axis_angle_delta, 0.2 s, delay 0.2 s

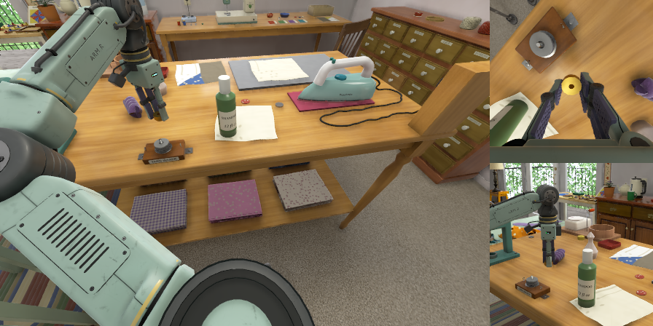R 755 203 93, -1 0 -100, 57 82 0, 30. Base. Camera 235 -8 415, 67 -7 -74, -10 -100 0

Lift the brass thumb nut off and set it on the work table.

position: 1.1 0.2 -4.1; rotation: 0.00 0.00 -1.00 49.2; gripper: 0.0
